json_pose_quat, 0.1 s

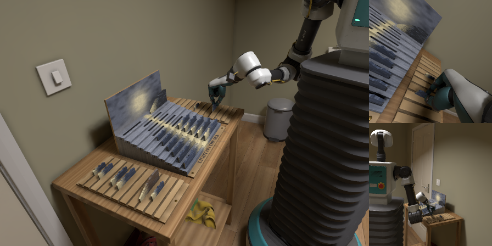R 283 -396 918, 4 -11 -99, 37 -92 12, 0, tips 15 37 124, 17 53 126, 7 43 71, -10 40 64, -21 39 57. Base. Camera 853 284 1354, -44 -73 -52, -84 54 -6
{"arm": {"position": [0.283, -0.396, 0.918], "rotation": [0.057, 0.980, 0.190, 0.011], "gripper": 0.000, "thumb": [0.015, 0.037, 0.124], "index": [0.017, 0.053, 0.126], "middle": [0.007, 0.043, 0.071], "ring": [-0.010, 0.040, 0.064], "little": [-0.021, 0.039, 0.057]}, "base": [0.000, 0.000, 0.000]}

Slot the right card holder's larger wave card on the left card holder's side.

{"arm": {"position": [0.344, -0.402, 0.940], "rotation": [0.079, 0.986, 0.147, 0.016], "thumb": [0.016, 0.046, 0.122], "index": [0.018, 0.045, 0.123], "middle": [0.007, 0.043, 0.068], "ring": [-0.010, 0.040, 0.061], "little": [-0.020, 0.039, 0.054]}}
